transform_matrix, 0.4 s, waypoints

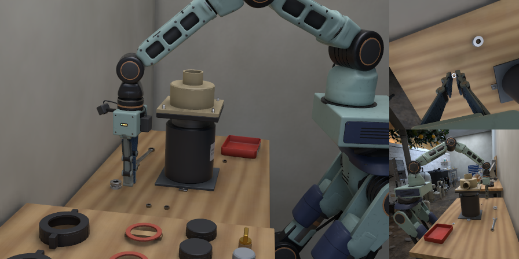R 616 144 78, 0 0 -100, -22 -98 0, 12. Camera 507 1360 571, -4 -96 -28, -100 3 4
matrix: 0.975 -0.222 0.002 0.616 -0.222 -0.975 -0.004 0.144 0.003 0.004 -1.000 0.078; gripper: 0.012

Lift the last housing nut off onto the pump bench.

matrix: 0.940 -0.340 0.003 0.616 -0.340 -0.940 0.000 0.145 0.003 -0.001 -1.000 0.025; gripper: 0.000
